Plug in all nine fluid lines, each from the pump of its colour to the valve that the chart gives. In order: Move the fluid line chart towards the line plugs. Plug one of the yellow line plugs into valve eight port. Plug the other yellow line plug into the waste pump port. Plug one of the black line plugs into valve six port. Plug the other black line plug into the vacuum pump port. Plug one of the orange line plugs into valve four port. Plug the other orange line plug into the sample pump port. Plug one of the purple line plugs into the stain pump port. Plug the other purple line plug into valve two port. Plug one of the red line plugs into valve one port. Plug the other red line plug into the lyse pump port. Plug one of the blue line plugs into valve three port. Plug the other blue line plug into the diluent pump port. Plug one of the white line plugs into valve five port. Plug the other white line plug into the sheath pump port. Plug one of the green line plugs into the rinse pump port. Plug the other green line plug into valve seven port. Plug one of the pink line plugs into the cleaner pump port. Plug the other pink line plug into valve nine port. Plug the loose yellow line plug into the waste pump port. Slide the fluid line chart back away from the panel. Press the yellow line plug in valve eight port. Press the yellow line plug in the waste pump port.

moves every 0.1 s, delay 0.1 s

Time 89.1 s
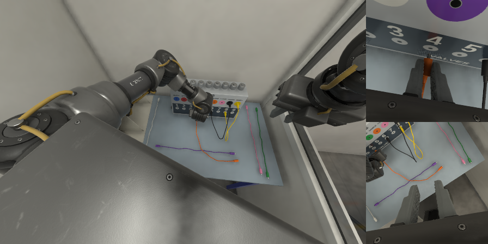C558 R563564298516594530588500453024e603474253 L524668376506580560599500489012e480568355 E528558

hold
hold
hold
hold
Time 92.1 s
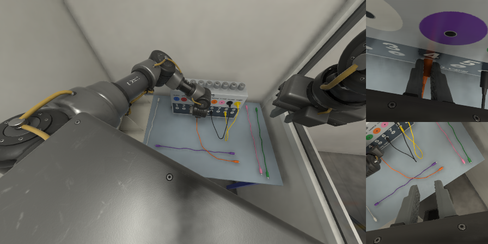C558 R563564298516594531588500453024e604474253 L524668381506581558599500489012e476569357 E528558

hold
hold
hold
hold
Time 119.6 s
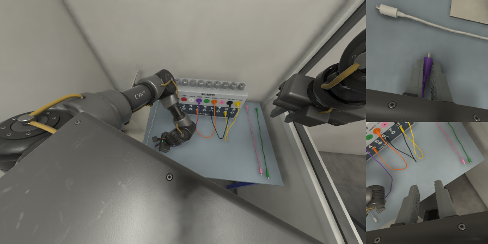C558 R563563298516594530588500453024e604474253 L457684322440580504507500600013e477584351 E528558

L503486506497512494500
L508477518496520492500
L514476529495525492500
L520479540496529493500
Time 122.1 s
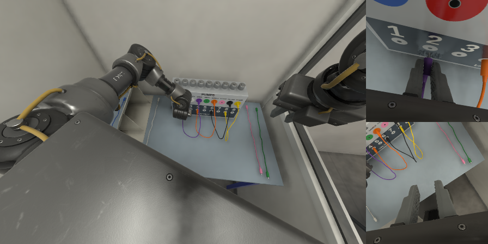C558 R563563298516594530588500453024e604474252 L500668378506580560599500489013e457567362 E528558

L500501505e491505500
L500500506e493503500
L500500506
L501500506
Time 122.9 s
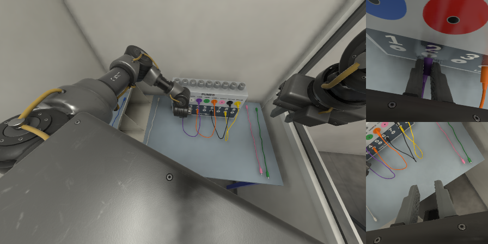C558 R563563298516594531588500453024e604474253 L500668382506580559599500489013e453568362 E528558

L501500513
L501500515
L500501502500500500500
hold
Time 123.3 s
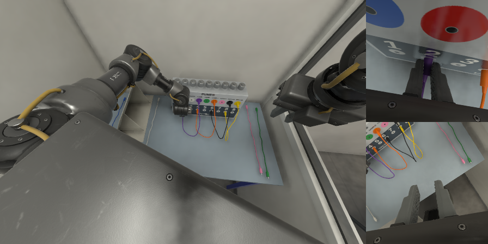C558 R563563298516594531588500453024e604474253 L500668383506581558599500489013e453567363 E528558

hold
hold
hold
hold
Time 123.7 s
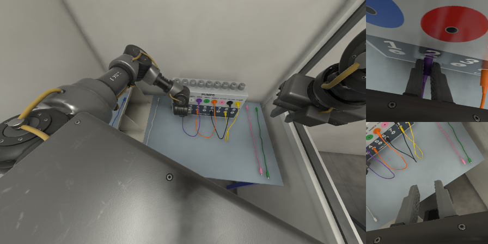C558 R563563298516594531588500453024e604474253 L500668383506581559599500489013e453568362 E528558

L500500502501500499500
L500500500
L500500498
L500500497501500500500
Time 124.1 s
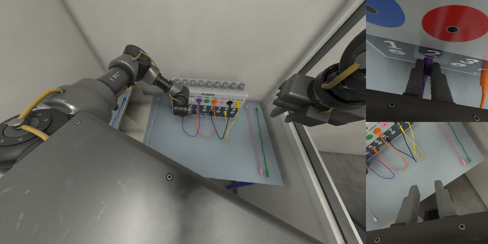C558 R563563298516594530588500453024e604474252 L500668383507580559599499489013e452568362 E528558

hold
hold
L500499499500500500500
hold
hold
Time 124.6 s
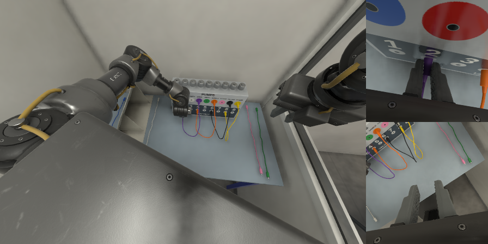C558 R563563298516594530588500453024e604474252 L500668382507580560599500489013e453568362 E528558

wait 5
L500500500500500500512
hold
hold
hold
hold
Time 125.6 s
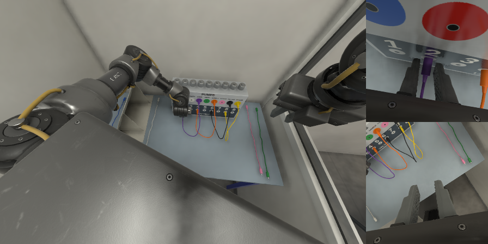C558 R563563298516594531588500453024e604474253 L500668383507580560599500489025e453568362 E528558

L499495496
L499489489
L493483484498497500500
L485481481496493500500
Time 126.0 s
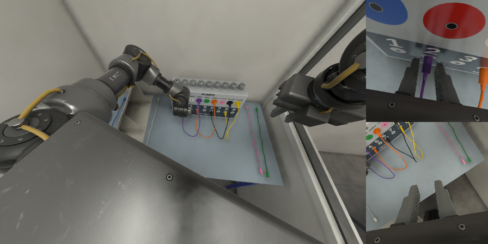C558 R563563298516594530588500453024e604474252 L500666381507580560599500489025e453567362 E528558

L471483476493488500500
L458489469490483499500e487490503
L448497463488478498500e488488502
L445504461488475498500e485492502
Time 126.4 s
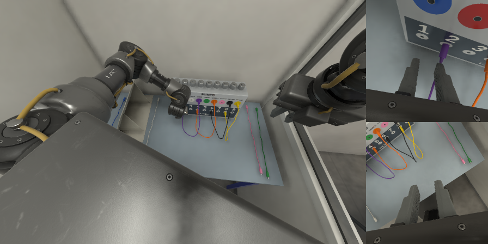C558 R563563298516594530588500453024e603474252 L490660371500585553600498503025e449564363 E528558

L447509459489474498500e487496501
L448512457490472497500e486499500
L451514456492471497500e485506499
L452515455493470498500e482514497
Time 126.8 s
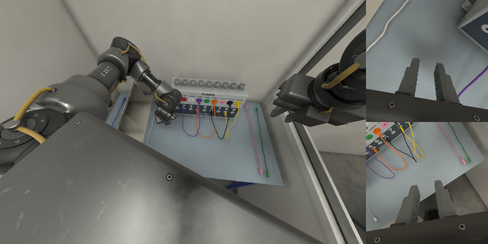C558 R563563298516594530588500453024e604474252 L470662356488592538593497537025e443562364 E528558

L453515455495470499500e484519495
L454515454496470500500e485521494
L456514453497470501500e486522494
L455512453497469502500e483521493
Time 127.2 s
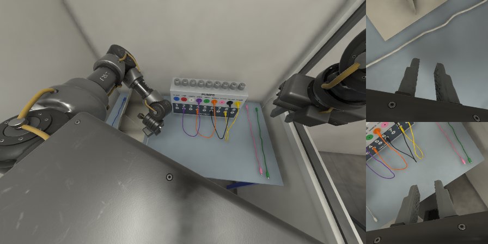C558 R563563298516594530588500453024e604474252 L451668338478595524570498571025e437569362 E528558

L453507454498469503500e480517493
L452502457499469503500e474512492
L450495460500469504500
L447489463501468505500
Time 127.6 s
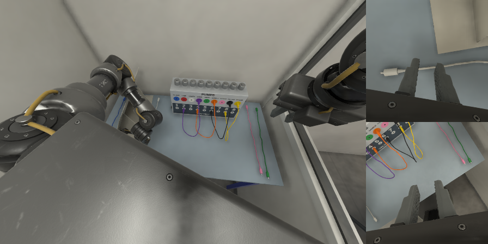C558 R563563298516594530588500453024e603474252 L433671320468594510535502593025e429576359 E528558

L447483467502469506500
L445479469502469507500
L445477474502469508500
L445477478501468510500
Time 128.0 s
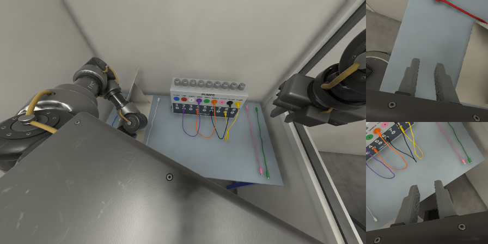C558 R563563298516594530588500453024e604474252 L412665307460591497493500600025e412574355 E528558

L447482483500467511500
L451488488498466512511e434472460
L457497495495466512500e446479461
L463506503493467511500e464489469
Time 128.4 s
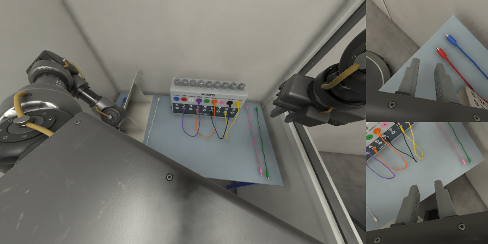C558 R563563298516594530588500453024e604474252 L392658300453585477451496587025e385562342 E528558

L473517511493467508500e482498482
L482526515494467505500e494507492
L491534516497467500500e498511495
L498538514502468496500
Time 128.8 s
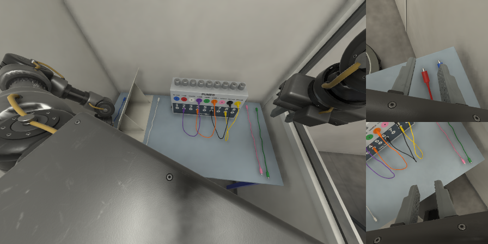C558 R563563298516594531588500453024e604474252 L380664302461576449417495556036e375560334 E528558

L501534511507472494500
L502523509509480494500
L501511505507488496500
hold
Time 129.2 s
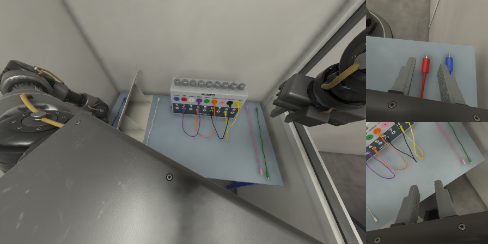C558 R563563298516594530588500453024e604474252 L380677307487581443402499522036e373563330 E528558

hold
L501500501
hold
L500501499500500500486
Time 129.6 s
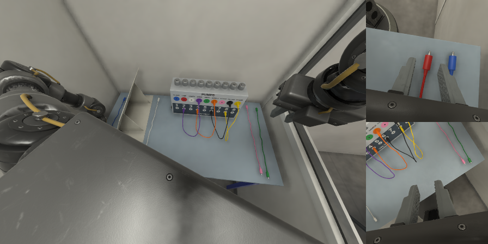C558 R563563298516594530588500453024e604474252 L380678308490583445401500517036e372563329 E528558

L498506496
L497511494499500500500
L497513494
L498512496
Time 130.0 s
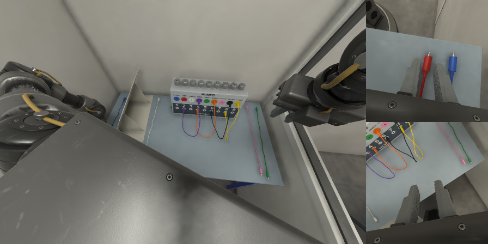C558 R563563298516594530588500453024e604474253 L379680307491582444401500517022e373564330 E528558

L499510498
L499507500
L500505500
L500504500
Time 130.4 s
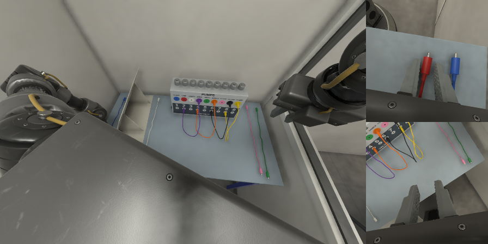C558 R563563298516594530588500453024e604474252 L378684306490582444401500517022e375567331 E528558

hold
L500502500500500500478
hold
hold
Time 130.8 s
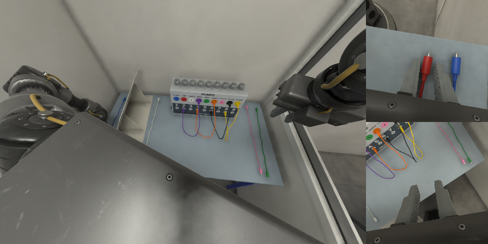C558 R563563298516594531588500453024e603474253 L378685306490582444401500517022e375568332 E528558

hold
hold
hold
L500493498499505501500
L500483497498510502500
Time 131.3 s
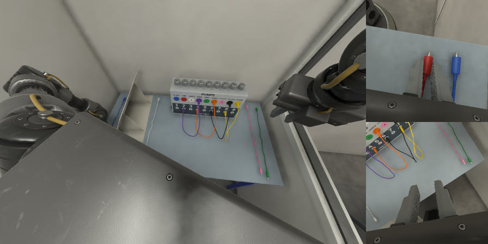C558 R563563298516594530588500453024e603474253 L378685306490582444402500517013e375568332 E528558

L503469494499517506500
L508461491501522508500
L515459490505524507500
L521463490507523504500
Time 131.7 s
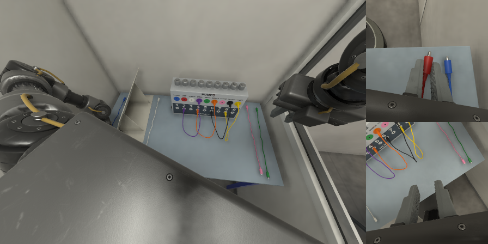C558 R563563298516594530588500453024e604474252 L381673303471581449409493540013e374563331 E528558

L531469490509522499500
L541474491509521495500
L554484494506519491500
L567493496502518489500e549524539
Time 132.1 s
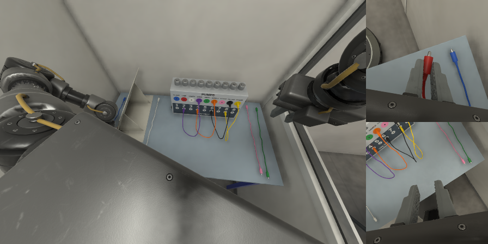C558 R563563298516594530588500453024e604474253 L393661300461587469424488564013e375562333 E528558

L573502497497516490500e569528547
L573507498494515492500e581524547
L573509499493515493500e589520540
L573509499493515494500e590518530
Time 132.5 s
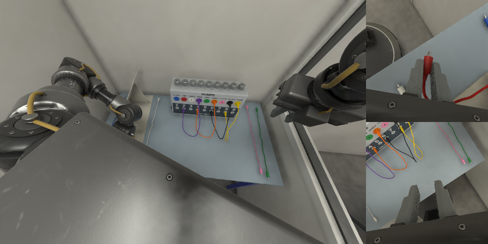C558 R563563298516594530588500453024e604474252 L421662299466590474439500579013e399572349 E528558

L571506497494516495500e594511522
L571503496496518495500e598505515
L571498496498521495500e603497507
L571494495499522495500e602490497
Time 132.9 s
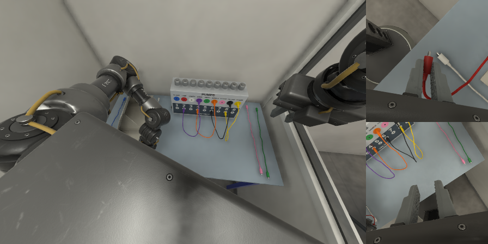C558 R563563298516594530588500453024e604474252 L449664298466591476459509591013e437576359 E528558

L570489496501524495500e598483489
L568487497501525495500e595472481
L566485501502528496500e586467477
L560485508502530498500e571467474
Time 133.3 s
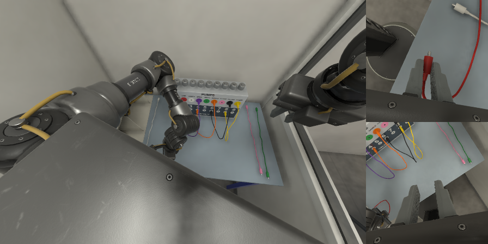C558 R563563298516594530588500453024e603474252 L476660297466593488492510599013e475570356 E528558

L548487519502531499500e555464475
L533490531503532500500e538465481
L512495545504532500500e515474493
L495499554504533501500e496483505
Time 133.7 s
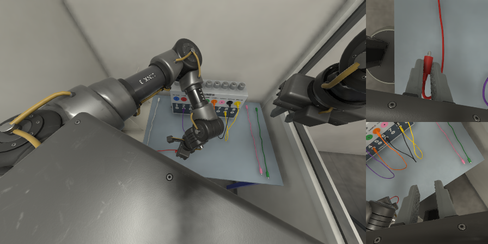C558 R563563298516594531588500453024e603474253 L493655306465594506534507594013e498556347 E528558

L481504559503532501500
L477506558503532501500
L478508559503531501500
L482509557504529501500e463501521
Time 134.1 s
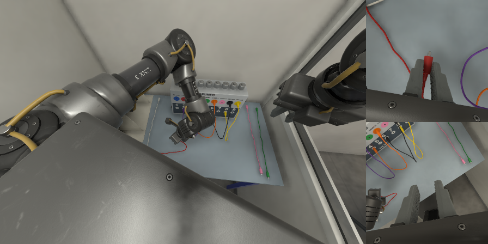C558 R563563298516594530588500453024e604474252 L487656328470592524571504570013e493551351 E528558

L487509557505528501500e462502519
L492510555505527501500e457509517
L498510553506526501500e455512516
L502511552507525500500e449520513
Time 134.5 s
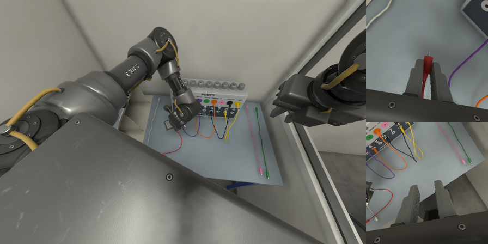C558 R563563298516594531588500453024e603474253 L483660350480590538592503540013e478552358 E528558

L505511547507523499500e449521509
L507512544508522499500e446523508
L510510539508521499500e450521504
L510510535507519499500e451520501
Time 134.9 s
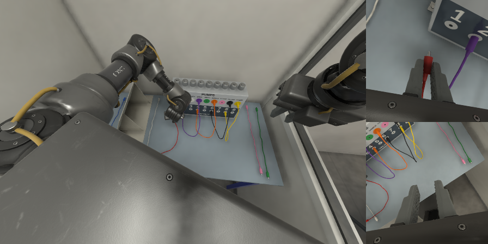C558 R563563298516594530588500453024e604474252 L485665368494586551600501510013e459560363 E528558

L509507528506515498500e458515499
L506506521504511498500e465512498
L505503511502507498500e478507498
L503501504501503499500
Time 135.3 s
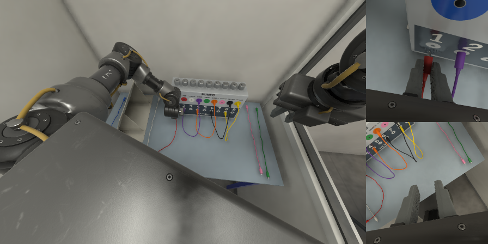C558 R563563298516594530588500453024e604474252 L488668379505582557600500491013e443566363 E528558

L502499500
hold
hold
hold
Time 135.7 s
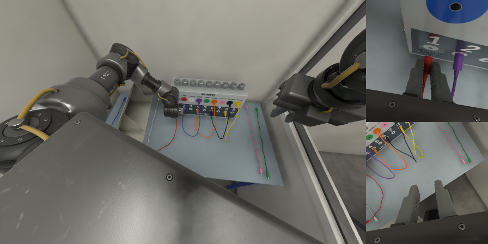C558 R563563298516594530588500453024e603474252 L488667380506582557599500490013e441567363 E528558

hold
hold
hold
hold
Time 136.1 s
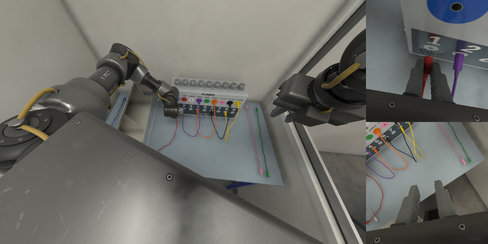C558 R563563298516594530588500453024e604474252 L488668379506582557599500490013e441566362 E528558

hold
L500500501e496503499
L500500503e493506498
L500500505e492506498
L500500505e494503499
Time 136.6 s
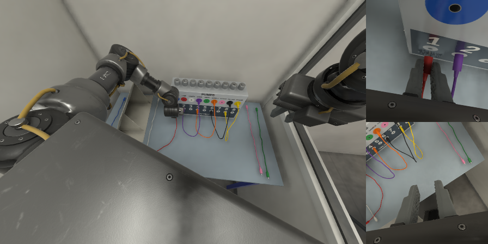C558 R563563298516594530588500453024e604474252 L488668380506582557599500490013e439568362 E528558

L501500506e497500500
L501500506e500499500
L501500508e500499500
L501500509
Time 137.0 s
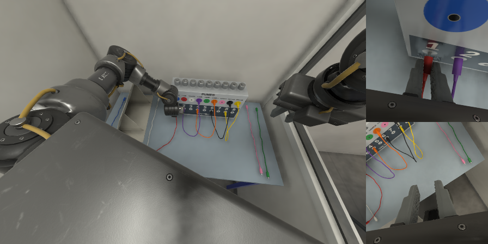C558 R563563298516594531588500453024e604474253 L488667382506582557599500489013e438568362 E528558

L501500510
L501500511
L501501513
L501501515
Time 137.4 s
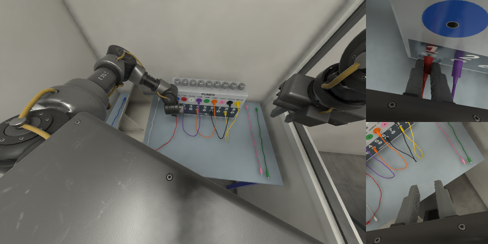C558 R563563298516594531588500453024e604474253 L489667383506583556599500489013e438568363 E528558

L501500513
L501500514
hold
L500502503501500500500
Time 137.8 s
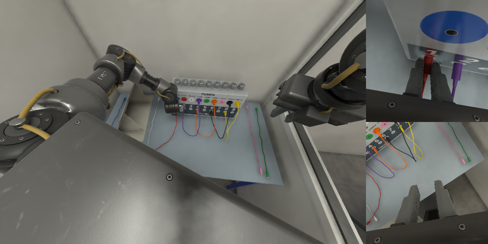C558 R563563298516594531588501453024e604474254 L489668385506583555599500489013e438568364 E528558

L500501503
hold
hold
hold
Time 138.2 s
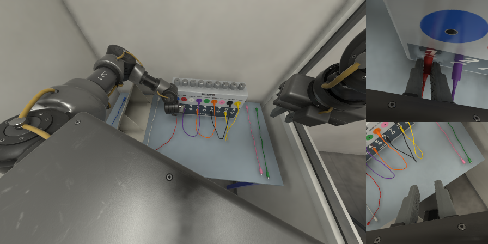C558 R563563298516594530588500453024e604474252 L488668383506583556599500489013e438568362 E528558

hold
L501500501502499499500
L501500499
hold
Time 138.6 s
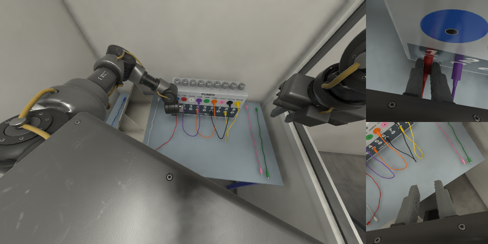C558 R563563298516594531588500453024e604474253 L488668384506582556599500489013e438568362 E528558

hold
hold
L500500498500500500512
hold
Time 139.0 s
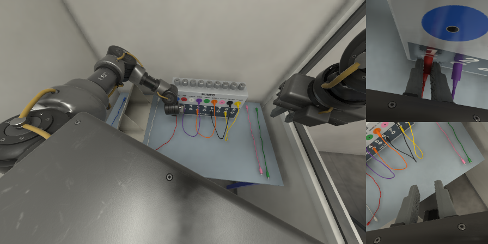C558 R563563298516594530588500453024e604474252 L489668383506582557599500490013e438568362 E528558

L500500499
hold
L500496497
L499490492
